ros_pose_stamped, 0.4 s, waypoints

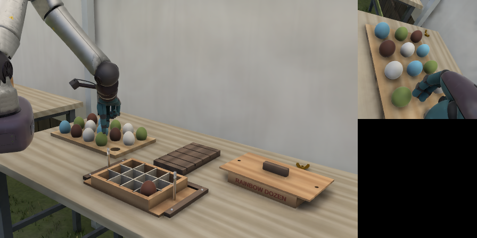R 389 244 97, -2 -1 -100, 24 97 -1, 50, tips 15 14 125, 24 80 126, 7 80 125, -10 40 66, -21 39 60. Base. Camera 153 -1003 515, 37 88 -29, 93 -37 3
pose: {position: {x: 0.3890, y: 0.2436, z: 0.0969}, orientation: {x: -0.123, y: -0.992, z: 0.004, w: 0.007}}
gripper: {position: 0.0504}
thumb: {thumb_x: 0.0154, thumb_y: 0.0143, thumb_z: 0.1245}
index: {index_x: 0.0237, index_y: 0.0798, index_z: 0.1255}
middle: {middle_x: 0.0066, middle_y: 0.0797, middle_z: 0.1253}
ring: {ring_x: -0.0097, ring_y: 0.0402, ring_z: 0.0661}
little: {little_x: -0.0214, little_y: 0.0387, little_z: 0.0599}
base: {forward: 0.0000, left: 0.0000, turn_left: 0.000}

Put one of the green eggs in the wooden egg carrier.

pose: {position: {x: 0.3837, y: 0.2885, z: 0.0840}, orientation: {x: -0.123, y: -0.992, z: 0.002, w: 0.002}}
gripper: {position: 0.0502}
thumb: {thumb_x: 0.0154, thumb_y: 0.0142, thumb_z: 0.1245}
index: {index_x: 0.0237, index_y: 0.0800, index_z: 0.1255}
ring: {ring_x: -0.0098, ring_y: 0.0402, ring_z: 0.0658}
little: {little_x: -0.0212, little_y: 0.0386, little_z: 0.0599}
base: {forward: -0.0010, left: 0.0003, turn_left: 0.000}
